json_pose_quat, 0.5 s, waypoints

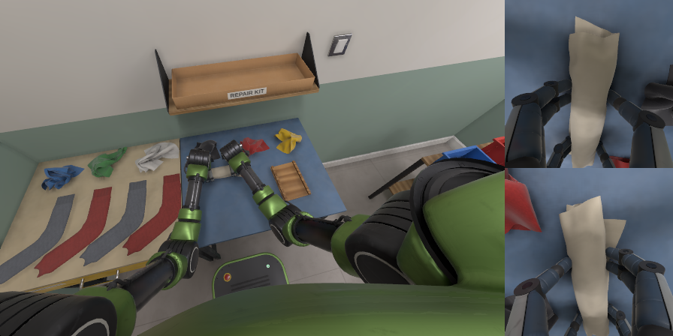R 603 -37 799, -3 0 -100, -100 -1 3, 47, tips 0 -33 146, 12 32 147, -12 32 147. L 601 89 799, -2 0 -100, 100 1 -2, 46, tips 0 31 145, 12 -32 146, -12 -31 146. Base. Camera 101 -16 1604, 51 -12 -85, -23 -97 0
{"right": {"position": [0.603, -0.037, 0.799], "rotation": [0.010, 0.710, -0.704, -0.012], "gripper": 0.047, "thumb": [0.000, -0.033, 0.146], "index": [0.012, 0.032, 0.147], "middle": [-0.012, 0.032, 0.147]}, "left": {"position": [0.601, 0.089, 0.799], "rotation": [0.006, -0.702, -0.712, 0.008], "gripper": 0.046, "thumb": [0.000, 0.031, 0.145], "index": [0.012, -0.032, 0.146], "middle": [-0.012, -0.031, 0.146]}, "base": [0.000, 0.000, 0.000]}

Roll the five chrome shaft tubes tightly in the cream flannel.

{"right": {"position": [0.602, -0.038, 0.798], "rotation": [0.007, 0.710, -0.704, -0.007], "gripper": 0.020, "thumb": [0.000, -0.017, 0.142], "index": [0.012, 0.019, 0.145], "middle": [-0.012, 0.021, 0.145]}, "left": {"position": [0.601, 0.089, 0.798], "gripper": 0.022, "thumb": [0.000, 0.017, 0.141], "index": [0.012, -0.021, 0.144], "middle": [-0.012, -0.020, 0.144]}}
